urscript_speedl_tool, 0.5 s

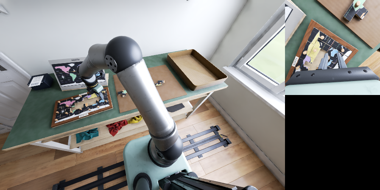R -310 560 406, 0 100 0, 86 0 -51, 28. Base. Camera 631, 0 80 59, 100 0 0

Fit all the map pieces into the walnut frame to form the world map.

speedl(in_tool([0.107, 0.090, -0.009, 0.00, 0.01, -0.73]), a=5)
rq_move(190)
set_base([0.000, 0.000, 0.000])
